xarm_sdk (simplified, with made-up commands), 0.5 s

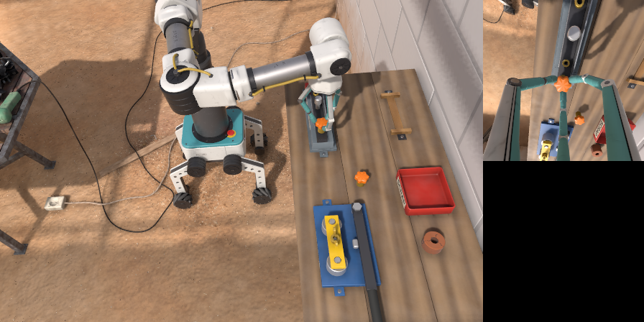R 433 -504 947, 0 1 -100, 95 -32 0, 28, tips 0 -21 198, 16 10 198, -19 11 198. Base. Camera 294 -1316 1865, -8 60 -80, 99 0 -11
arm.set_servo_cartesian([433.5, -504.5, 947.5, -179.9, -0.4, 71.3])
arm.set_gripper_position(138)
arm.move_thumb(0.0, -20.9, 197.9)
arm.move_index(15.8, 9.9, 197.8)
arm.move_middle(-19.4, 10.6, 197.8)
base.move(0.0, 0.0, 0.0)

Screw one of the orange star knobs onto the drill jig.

arm.set_servo_cartesian([432.3, -504.9, 946.1, -180.0, -0.3, 71.2])
arm.set_gripper_position(64)
arm.move_thumb(-2.0, 9.3, 186.8)
arm.move_index(-15.2, -6.2, 183.7)
arm.move_middle(21.1, -18.4, 174.3)
base.move(0.1, 0.0, 0.0)
